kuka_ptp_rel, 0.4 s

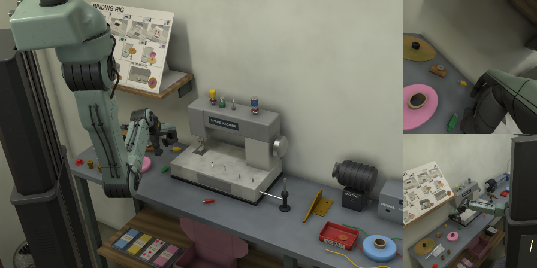R joints -78 3 98 -15 -63 20, 223 512 87, 5 3 -100, 51 86 6, 16, tips 22 32 129, 23 82 130, 8 52 89, -13 48 79. Torso joints 711. Base. Camera 288 -1256 1205, 4 86 -52, 99 -10 -9

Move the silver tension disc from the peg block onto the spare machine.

PTP_REL {A1 -3.99, A2 10.63, A3 -17.39, A4 2.54, A5 6.93, A6 -1.92}
GRIP(15.7)
